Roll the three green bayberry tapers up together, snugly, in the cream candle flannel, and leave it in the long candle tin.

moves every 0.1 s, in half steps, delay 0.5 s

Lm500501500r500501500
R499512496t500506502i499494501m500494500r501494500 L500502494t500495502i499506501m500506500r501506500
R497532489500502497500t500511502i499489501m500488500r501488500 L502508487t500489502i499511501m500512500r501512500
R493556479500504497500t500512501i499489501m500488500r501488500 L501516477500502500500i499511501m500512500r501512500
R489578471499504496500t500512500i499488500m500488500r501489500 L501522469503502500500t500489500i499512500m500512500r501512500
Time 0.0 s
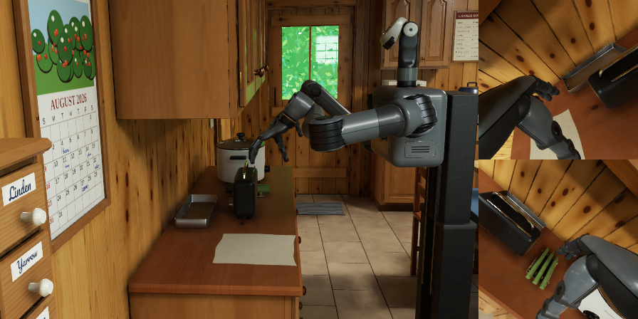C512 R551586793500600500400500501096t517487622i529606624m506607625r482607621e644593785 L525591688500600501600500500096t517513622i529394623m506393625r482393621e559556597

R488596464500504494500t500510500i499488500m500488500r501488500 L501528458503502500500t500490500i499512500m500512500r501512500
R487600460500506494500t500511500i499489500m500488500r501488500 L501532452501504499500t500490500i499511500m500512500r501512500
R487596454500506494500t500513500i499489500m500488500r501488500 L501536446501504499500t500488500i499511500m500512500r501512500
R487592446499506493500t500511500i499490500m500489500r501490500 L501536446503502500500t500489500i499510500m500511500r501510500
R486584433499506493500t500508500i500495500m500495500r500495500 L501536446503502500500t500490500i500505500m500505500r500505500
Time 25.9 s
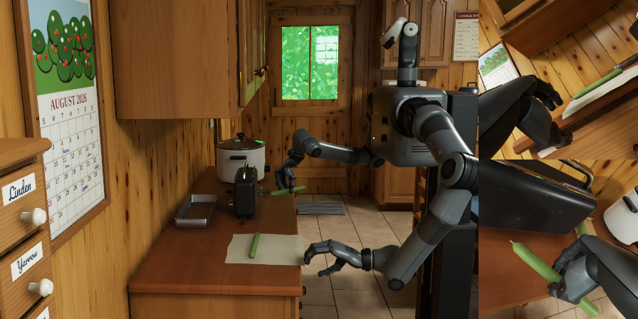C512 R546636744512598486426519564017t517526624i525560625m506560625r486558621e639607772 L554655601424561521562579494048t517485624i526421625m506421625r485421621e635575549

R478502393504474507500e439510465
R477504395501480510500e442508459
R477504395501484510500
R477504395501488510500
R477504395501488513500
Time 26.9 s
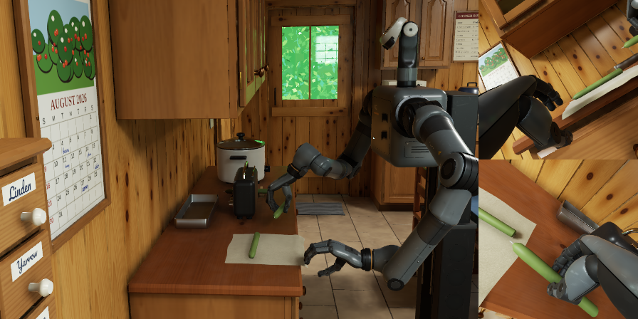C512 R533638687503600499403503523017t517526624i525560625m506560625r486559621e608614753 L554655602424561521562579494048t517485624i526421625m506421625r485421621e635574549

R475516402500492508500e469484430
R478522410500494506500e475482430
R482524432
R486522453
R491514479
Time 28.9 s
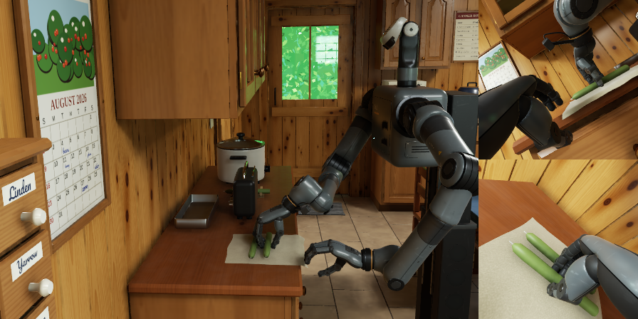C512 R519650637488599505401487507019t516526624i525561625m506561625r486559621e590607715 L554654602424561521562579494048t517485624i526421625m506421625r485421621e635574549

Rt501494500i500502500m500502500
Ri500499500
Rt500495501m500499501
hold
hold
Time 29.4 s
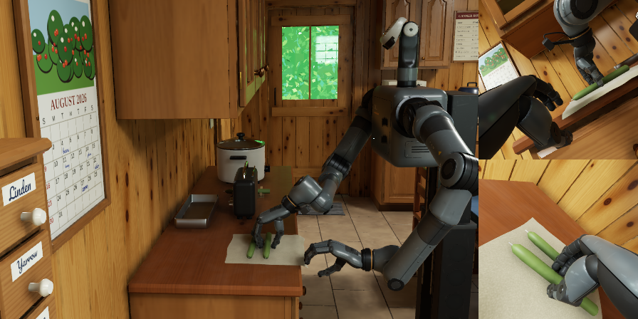C512 R519650637488599505401488507025t516525623i525566625m506566624r486564621e590607715 L554655601424561521562579494048t517485624i526421625m506421625r485421621e635575549

hold
hold
R501482501t500495501
R501462504t500499501i500501500m500501500r500501500
R505452520500502497500t500503500
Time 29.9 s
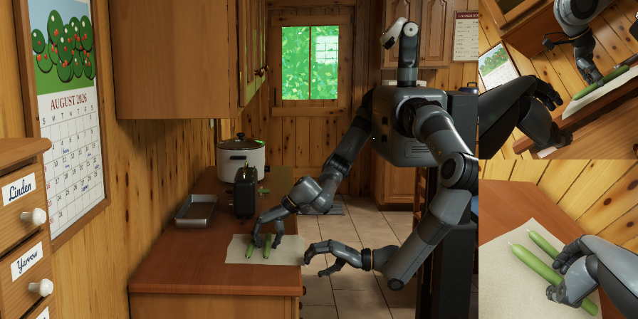C512 R519650637488599505401487507031t517522623i526569625m506569625r485569621e590607715 L554655601424561521562579494048t517485624i526421625m506421625r485421621e635575549

R513456543499506496500e501506533
R522472573496512493500t500503499e514516553
R529488597495516489500t500502500e531524564
R530496607496518487500e539526567
R531496608496520487500e544522566
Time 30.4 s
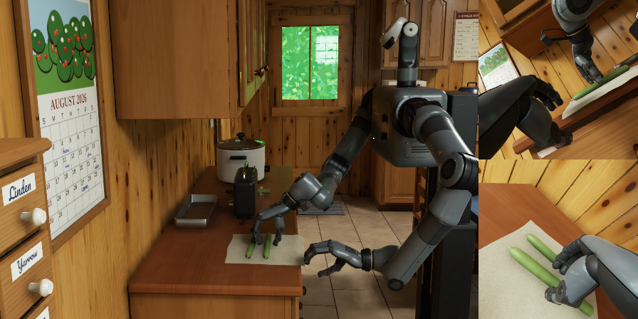C512 R519647637488599505401488507034t517519624i526569624m506569625r485569621e589607716 L554655601424561521562579495048t517485624i526421625m506421625r485421621e635575549

R533496607496520487500e545518565
R533496607496518487500
R531496608496518487500
R529496608496518487500
R527498610496518487500
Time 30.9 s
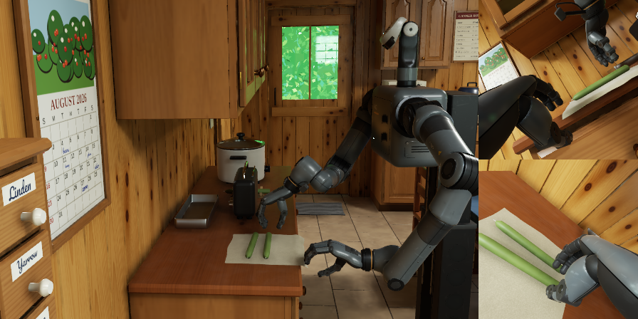C512 R525639657496600502402496518030t517523624i526570625m506570625r485570621e595612730 L554655601424561521562579494048t517485624i526421625m506421625r485421621e635575549

R524498610496520487500e550498552
R521496609496526490500e551496548
R520496611496530493500e554496539
R520498611494532494500e556494532
R519498609494534494500e553494530
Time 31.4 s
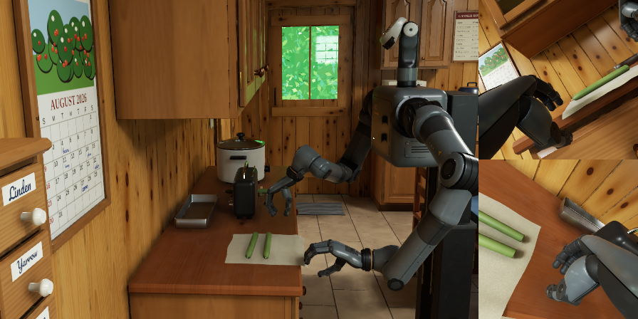C512 R534638686507600497406508534030t517523624i526570625m506570625r485570621e609616746 L554655601424561521562579494048t517485624i526421625m506421625r485421621e635574549

R517496611496534496500
R514496611496534496500
R514498611496534496500
R514498611494534494500
R514498611494534494500
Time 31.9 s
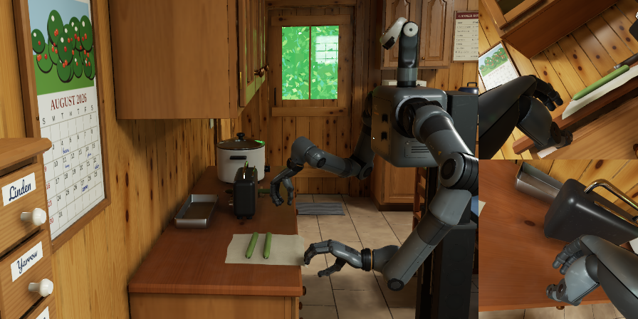C512 R540638712513599490417517553030t517523624i526570625m506570625r485570621e624615758 L554655601424561521562579494048t517485624i526421625m506421625r485421621e635574549

R514498611496534496500e520492512
R512498611496534496500e511490514
R509496611496534496500
R500498605496536496500
R488498594496536496500
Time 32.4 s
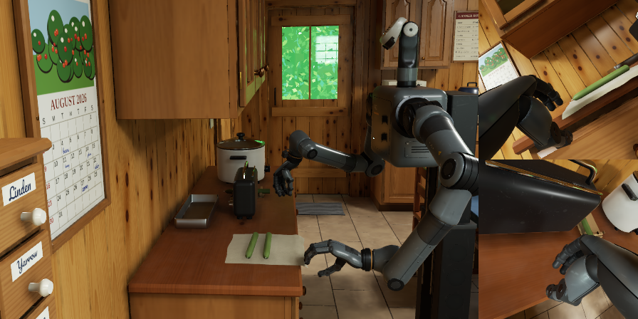C512 R545637745512597478441525577030t517523624i526570625m506570625r485570621e636613763 L554655601424561521562579494048t517485624i526421625m506421625r485421621e635575549

R468500583496532496500
R453500570496528496500
R436502555496524498500
R421502542496520498500
R413502525497516500500e414474508
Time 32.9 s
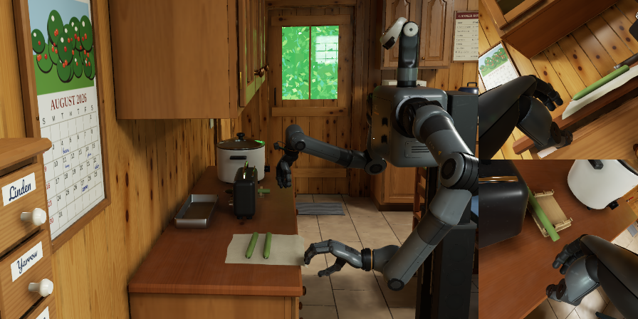C512 R547636774508595470469531590030t517523624i526570625m506570625r485570621e638612765 L554654601424561521562579494048t517485624i526421625m506421625r485421621e635574549

R409502515499512501500e415472504
R409504509499512501500e415470495
R412504506497512500500e415466489
R428502503499510501500e432468490
R446502502499508501500
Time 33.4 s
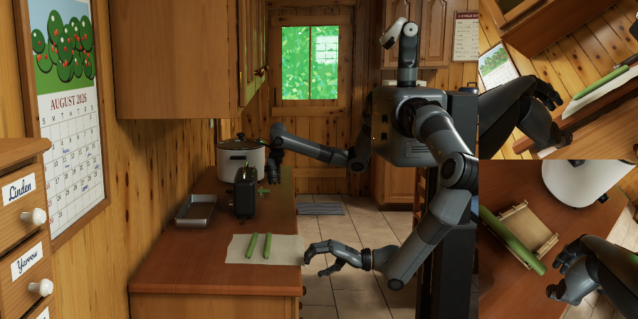C512 R534636791503593463493537592030t517523624i526570625m506570625r485570621e619609767 L554654602424561521562579494048t517485624i526421625m506421625r485421621e635574549

R473500501
R492498500
hold
hold
R499516499
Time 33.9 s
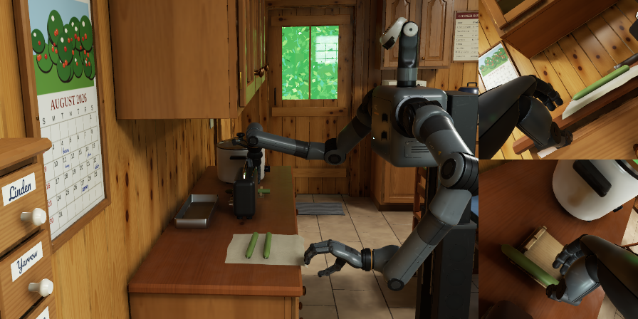C512 R510637793499591460504540591030t517523624i526570625m506570625r485570621e597600766 L554655601424561521562579494048t517485624i526421625m506421625r485421621e635574549

R497530497
R500536497
R500532497
R500528497
R502524496t500503500i500498500m500496500r500496500
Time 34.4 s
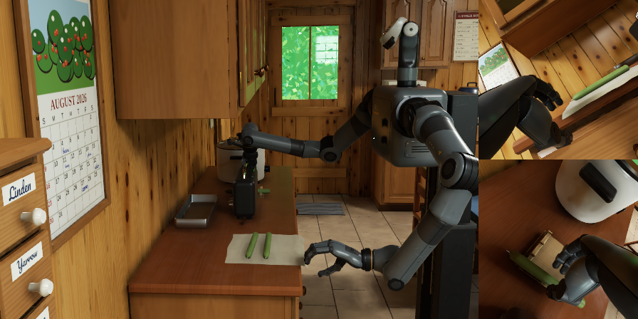C512 R507637793498591459505541591030t517523624i526570625m506570625r485570621e593599766 L554655601424561521562579494048t517485624i526421625m506421625r485421621e635574549

R500516494t500506500i500496500m500494500r501494500
R500508497i500496500
Rt500505500i500496500m500494500r501494500
Rt500500499i500496500m500494499r501494500
R500500500i500496500m500499499r500499500
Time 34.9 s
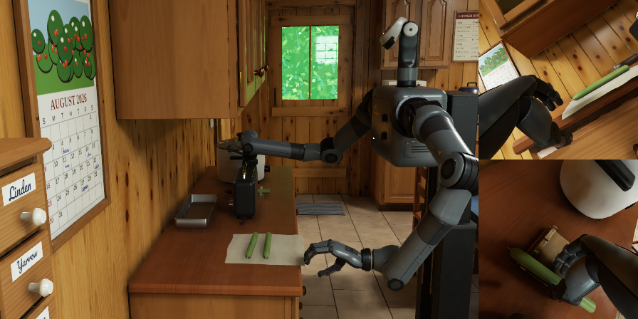C512 R507645793498591459505541591030t517523624i526570625m506570625r485570621e594600764 L554655601424561521562579494048t517485624i526421625m506421625r485421621e635574549

Ri500495500
Ri500495500
R500496500t500504500i500499500m500498500r500498499
R504478502t501511498i500497498m500496499
R507458504t502516496i500494497m500494498r500497499
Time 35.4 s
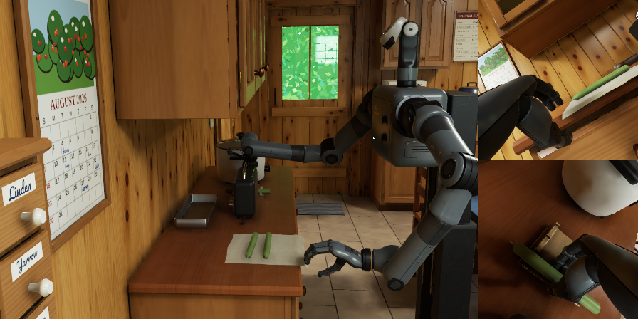C512 R507648792498591459505541591020t517528624i525565625m506563625r486563622e594601763 L554655601424561521562579494048t517485624i526421625m506421625r485421621e635574549

R521448505501496501500t501516496i499492497
R538452502501492501500i499491498m500494498
R568466499503488500500
R592482495503482500500r500498499
R605494494501478499500e603530518
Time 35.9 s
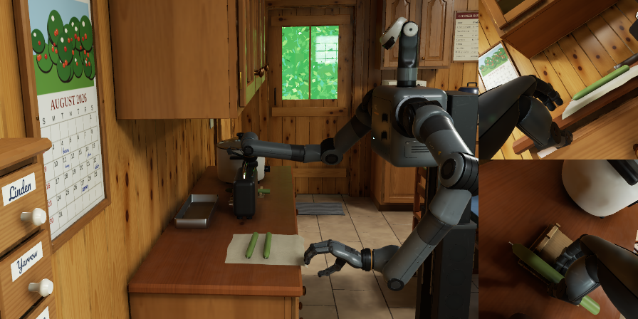C512 R507646792498591459505541591019t517527623i525563625m506563625r486562621e594601764 L554655601424561521562579494048t517485624i526421625m506421625r485421621e635574549

R606496493501478499500
R608496491504478499500
R605496486504478499500
R596496470503474500500
R579498450504470502500
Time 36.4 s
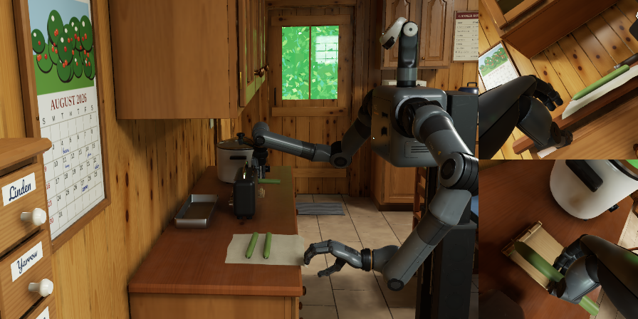C512 R521636792500592462497538592017t517529623i525562625m506562625r486561621e607605767 L554655601424561521562579494048t517485624i526421625m506421625r485421621e635574549

R553500433506468503500e575498492
R525500421507466504500
R499502409506464506500
R485504398506464506500
R477504392506466506500
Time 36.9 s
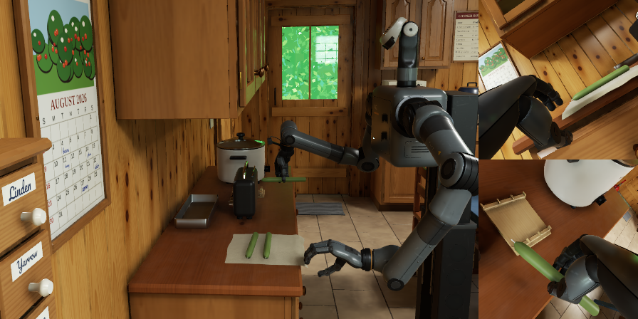C512 R549635789508594466477535591017t517529623i525562625m506562625r486561620e636610768 L554655602424561521562579494048t517485624i526421625m506421625r485421621e635574549

R477502392506466506500
R477502392506466506500e476502504
R478502393504466507500e469502502
R477504395504466507500e463506499
R477504392504466507500t502515496r500499500
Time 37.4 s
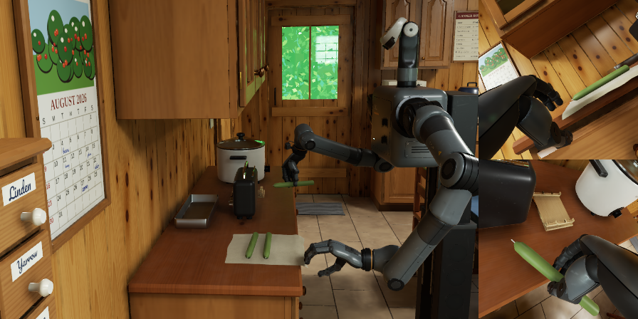C512 R554635767512596476448527581017t517529623i525562625m506562625r486561620e648610766 L554654601424561521562579494048t517485624i526421625m506421625r485421621e635575549

R478502393506466506500 L500500500
R480502395506466506500
R481502393507466507500
R481504393505466509500
R481504393503472509500e446508472
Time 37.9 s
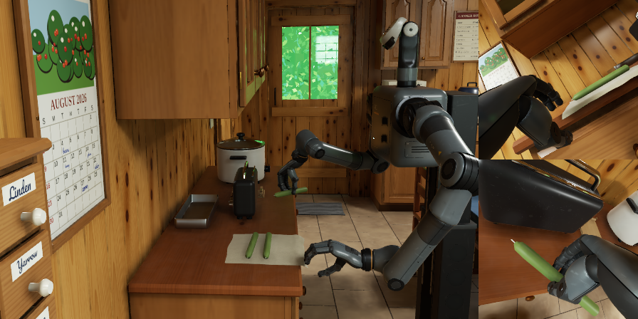C512 R549636742513598485426520564017t517529623i525562625m506562625r486561620e640611766 L554655601424561521562579494048t517485624i526421625m506421625r485421621e635575549

R484504394503478509500e446508463
R486504395501484510500e450510454
R486504392501486510500e453510445
R487504394501488510500e456506442
R487504394500488511500e458504441
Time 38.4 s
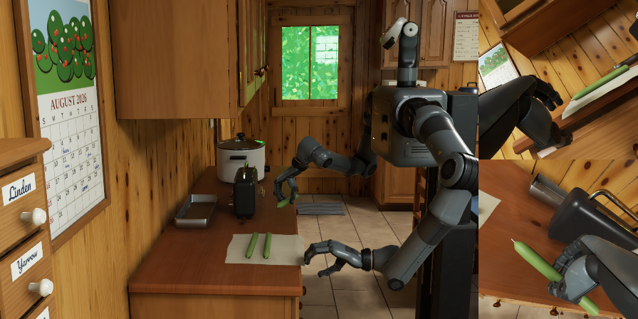C512 R542637710509600497407510536017t517529623i525562625m506562625r486561621e626614760 L554655601424561521562579494048t517485624i526421625m506421625r485421621e635575549

R488504392500488511500e459502440
R488504395500488511500e459498437
R488504395500488511500e463492435
R488506395501488510500e466490433
R488514401500492508500e471488431
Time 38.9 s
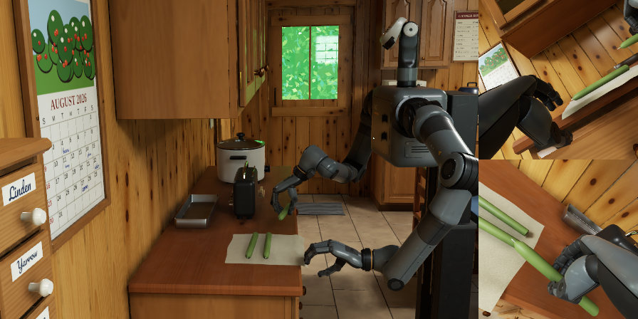C512 R538638682501600500402501521017t517529623i525562625m506562625r486561621e612616747 L554655601424561521562579494048t517485624i526421625m506421625r485421621e635574549

R489524408500494506500e476486434
R492526428e484488446
R493522452e491490462
R496514479
hold
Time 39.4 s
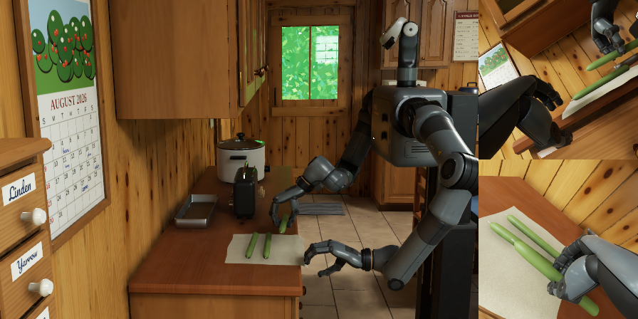C512 R534639653491600501401491510017t517529623i525562625m506562625r486561621e601615730 L554655601424561521562579494048t517485624i526421625m506421625r485421621e635575549

R501500501
hold
R499502501
R493512501506500500500
R487522501508500500500e480490494
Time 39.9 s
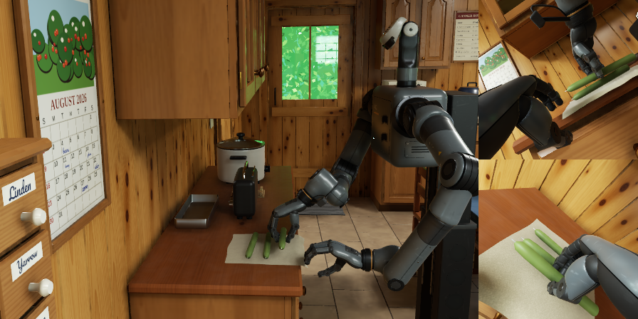C512 R532645636488599501401488507017t517529623i525562625m506562625r486561621e597612717 L554655601424561521562579495048t517485624i526421625m506421625r485421621e635574549

R487524501507500499500e475486499
R490520501t500511497i500494498m500495498e482490504
R496512501t500504499i500498499m500498499r500499500e491496503
Rt500499500i500501500m500501500r500501500
Rt500499500i500501500m500502500r500502500
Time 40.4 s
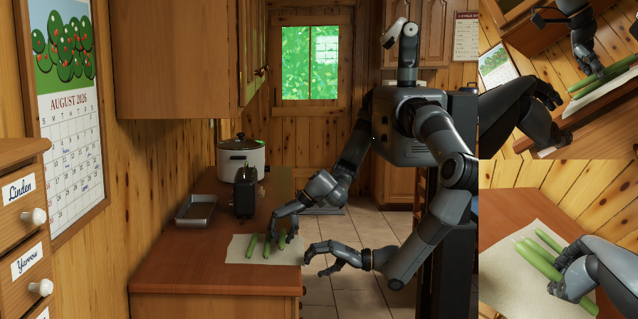C512 R531646636488599502401488507017t517529623i525562625m506562625r486561621e597612717 L554655601424561521562579494048t517485624i526421625m506421625r485421621e635575549

Rt500498500i500502500m500502500r500503500
Rt500497500i500502500m500502500r500503500
Rt500495500i500504500m500504500r500504500
Rt500494500m500504500
Rt500494501i500502500
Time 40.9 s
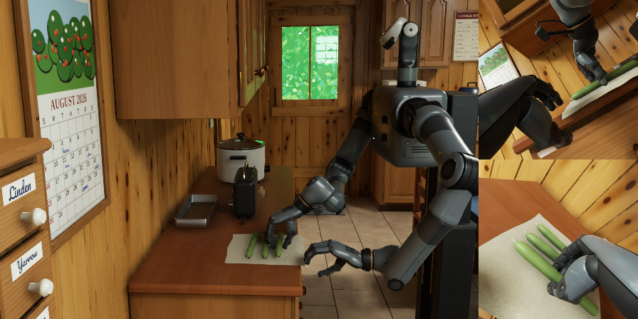C512 R529650636489599506401488507018t517528623i525563625m506563625r486561621e593610717 L554655601424561521562579494048t517485624i526421625m506421625r485421621e635575549

Rt500494501m500501500
Rt500494501
hold
Rt500494501
hold
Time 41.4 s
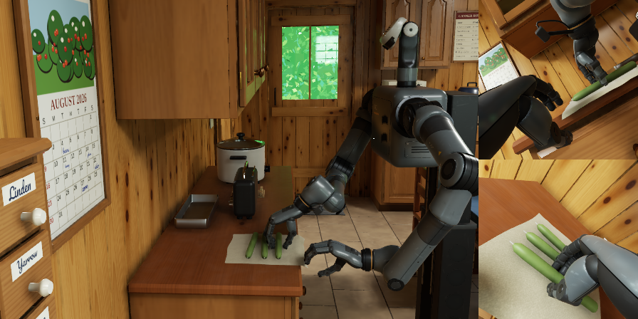C512 R529650636489599505401488507025t517526623i525567625m506567625r486566621e593610717 L554655601424561521562579494048t517485624i526421625m506421625r485421621e635575549

Rt500494501
hold
R501500501
R503484500 L500500503
R503466500501500501500t499492500i500504500m500504500r500505500 L498500507
R506456503500500506500t499492500i501509500m500509500r499511500 L498502510
R512458510498500510500t500495500i501510500m500510500r499511500 L498502510
R524476522497498517500t500499500 L498502513
R535494528494496525500 L498502516
R543506534494496531500r500501500 L498502518
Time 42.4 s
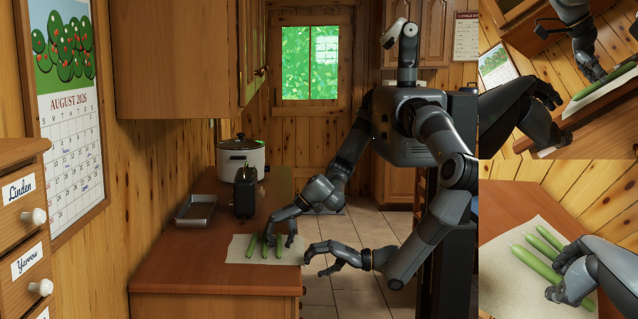C512 R529648636489599506401488507033t517519624i525568625m506568625r486567621e593610717 L554655602424561521562579494048t517485624i526421625m506421625r485421621e635575549

R547506535492498532500e523512564 L497504520
R546508534492498532500 L497504520
R545510532494498531500 L497504520
R545514532494496531500 L497504520
R542518532494496531500 L497504517
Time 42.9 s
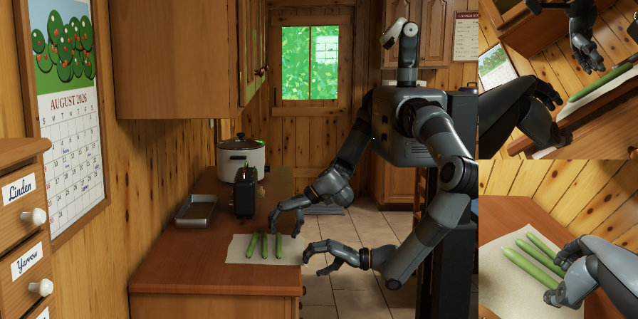C512 R534641641473596502404473505048t517514624i526579625m506579625r485579621e595612724 L553655605424561521562579495048t517485624i526421625m506421625r485421621e635577549

R540526531494498531500 L498504516
R538534528496498531500 L497502514
R535548525499498531500e510500510 L497502511
R532556522501500530500e509504497 L498502510
R524548516502500523500 L500502508
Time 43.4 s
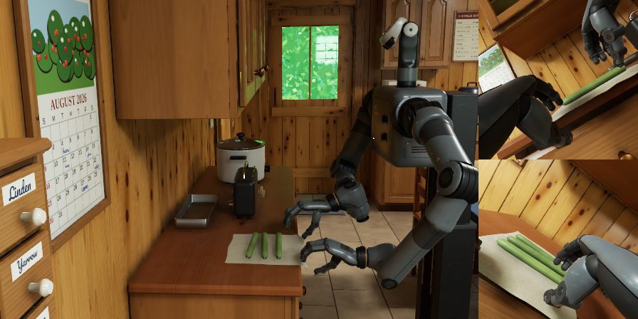C512 R545643650445584495416446506048t517514624i526579625m506579625r485579621e602615739 L552656610424561521562579495048t517485624i526421625m506421625r485421621e634580551

R515536510502500514500 L498502507
R507520504501500507500
hold
hold
hold
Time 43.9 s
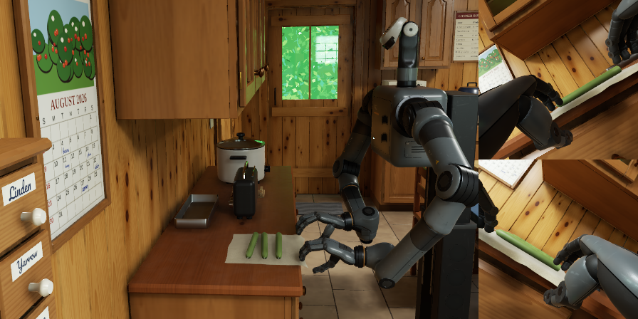C512 R553652656425566492433426506048t517514624i526579625m506579625r485579621e606615744 L552657613424561521562579494048t517485624i526421625m506421625r485421621e634583552

R486500502 L487498501
R473500504 L476498504
R466500505 L469498505
R465500503 L467500503
R467500503 L470500504
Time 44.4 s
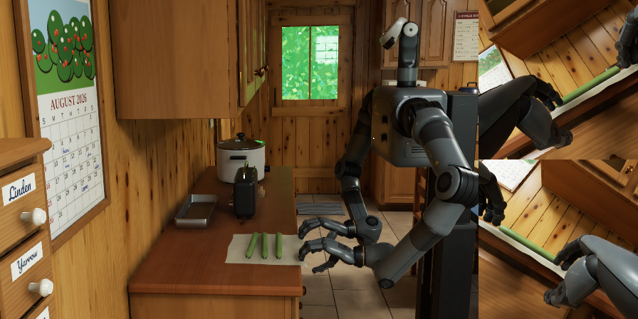C512 R556657657421561493439421505048t517514624i526579625m506579625r485579621e607616743 L551657614424561521562579494048t517485624i526421625m506421625r485421621e634584553

R474498502t500503500i500497500m500497500r500497500 L473498504t500497500i500503500m500503500r500503500
R484496501t500506500i499495500m500495500r500495500 L486496502t500495500i500505500m500505500r500505500
R497496500i499495500m500495500 L497496500m500505500
R503494500t500505500i499494500m500495500r500495500 L501494499t500499500i500505500m500505500r500504500
R506494500t500499500i499494500m500494500r500495500 L503492500t500500499i500505500m500505500r500504500
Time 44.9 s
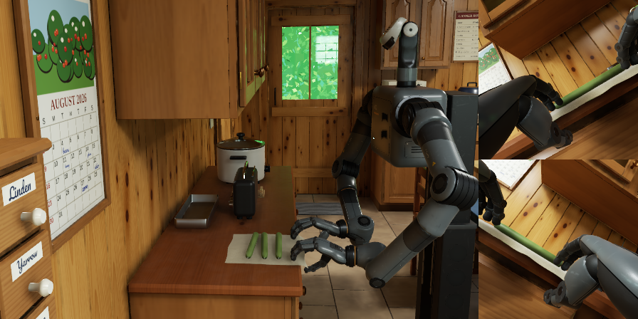C512 R549657658421561493439421505048t517514624i526579625m506579625r485579621e605615743 L545657615424561521562579495048t517485624i526421625m506421625r485421621e632585553

R503494500i499494500m500494500r500495500 L503492500t500500499i500505500m500505500r500504500
R503496500i499494500m500494500r500495500 L504494499t500499500i500505500m500505500r500504500
R503496500i499494500m500494500r500495500 L504496499i500505500m500505500r500504500
R506496500i499494500m500494500r500495500 L504496499i500505500m500505500r500504500
R506494500i499493499m500493499r500495500 L504496502i500505500m500505500r500504500
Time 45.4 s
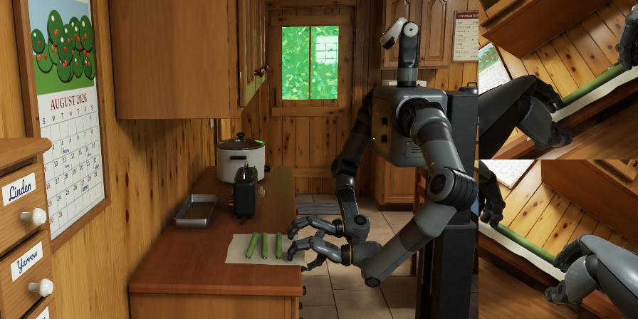C512 R546656658421561493439421505037t517519624i526572625m506573625r485573621e603615744 L542656615424561521562579495042t517485624i526427625m506427625r485426621e630586554

R504494499i499493500m500493499r500495500 L504494502i500505500m500505500r500504500
R504496499i499493500m500493499r500495500 L503494500i500505500m500505500r500504500
R504496499i499494500m500494500r500495500 L504496499i500505500m500505500r500504500
R504496499i499492499m500494500r500495500 L504496499i499505500m500505500r500504500
R504496502i499491499m500493499r500495500 L504494499i499505500m500505500r500504500
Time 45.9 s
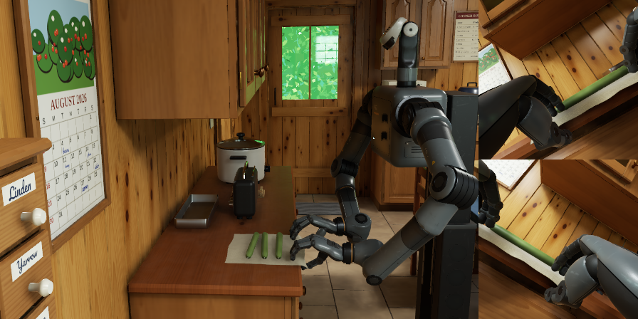C512 R547654658421561493439421505031t517517624i525563625m506566626r486565621e604614744 L543655615424561521562579495033t517485624i525435625m506435625r486433621e631584553

R504496502i499492499m500492499r500495500 L503494500i499506500m500505500r500504500
R506496500i499492498m500493499r500495500 L504494502i499506500m500505500r500504500
R504496499m500493499r500495500e494498500 L504494502t500489499i500504498m500502499r501508500
R503496500t500507499i500497499m500497498r501494500 L503496500t500493500i500503500m500502500r500501500
R503496500t501517497i499493497m500495497 L504496499t500491500i500503500m500504500r500505500
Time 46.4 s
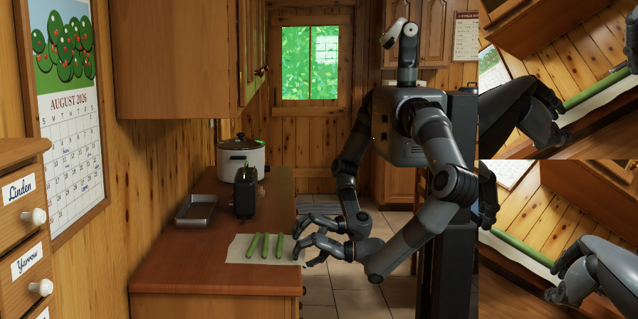C512 R548653658421561493439421505023t517517624i524556626m506558626r486558621e604615744 L544654615424561521562579495026t517484624i524442625m506443625r486439621e632583552

R504496502t502526494i499489495m500493496 L504496499t500493500i500504499r500505500
Rt502528492i499486494m500492497 L503496500t500492500i500504499m500505500r500505500
Rt502523493 Lt500493500r500505500
Rt502523493m500494498 Lt500494500
Rm500493497 Lt500494500
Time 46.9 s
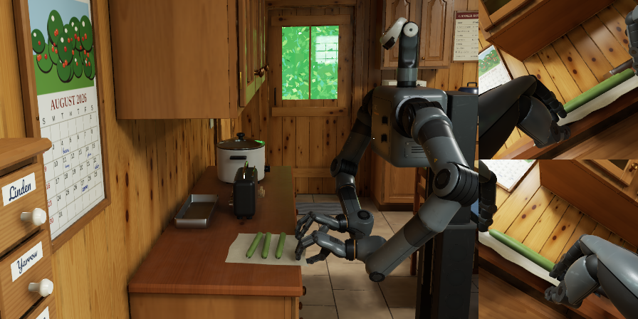C512 R549652658421561493439421505015t517518624i524548624m506551625r487551621e603614745 L545652615424561521562579494013t517478623i524449624m506447624r487446621e632582552

Rt503522492 Lt500494500
Lt500494500
Lt500493500
Rt503522492 Lt500493499
R497500500500500497500 L497498500t500495498m500501499
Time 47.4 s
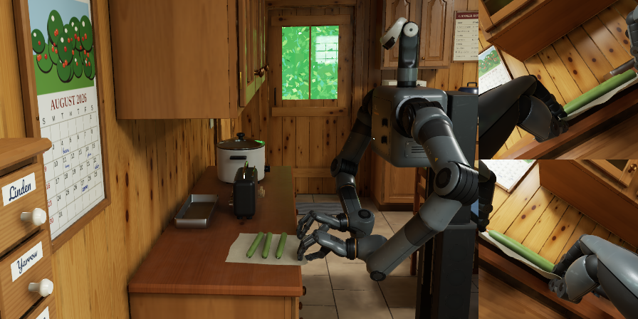C512 R549651658421561493439421505000t517533622i523546623m506547624r487548621e604614745 L546651615424561521562579495000t517468624i524452624m506453625r487452621e632581551

R487486501499500487500 L487484501500500489500t501485495i499509497m500504498
R474470502496500476500 L476468501498500477500t502476491i499514494m500507496
R466460502495500469500 L466458502495500469500t502476491
R462460503497502465500 L462460503495500463500t502479492i499511495m500505497
R462466503497500465500 L463466505497500465500t503479492i499512495
R465472503497500465500e484488510 L465472503497500465500t503478491i499513494m500506496
